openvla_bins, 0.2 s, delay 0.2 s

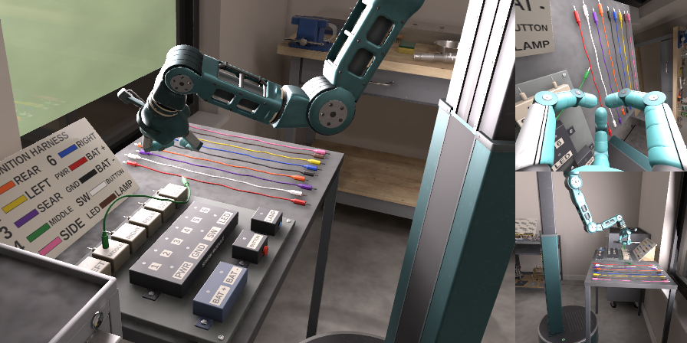R -167 -66 1082, 8 30 95, 87 -49 8, 14, tips 0 -16 136, 13 8 136, -13 7 137. Base. Camera 1397, 6 -89 -46

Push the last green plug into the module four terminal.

127 142 139 120 134 137 24 128 128 128 128 128 128 128 128 128 128 128 128
